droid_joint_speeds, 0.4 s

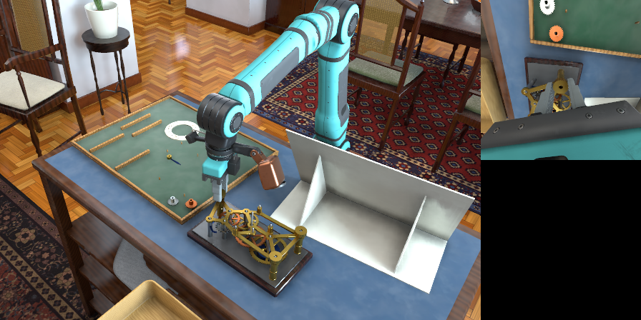R joints 1 11 90 0 78 -105, 773 -16 103, 0 0 -100, -97 -24 0, 27. Base. Camera 1415 454 820, -66 -43 -61, -56 83 3

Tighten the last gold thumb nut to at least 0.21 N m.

[0.00, 0.00, 0.01, -0.01, -0.01, 0.64, 0.81, 0.000, 0.000, 0.000]
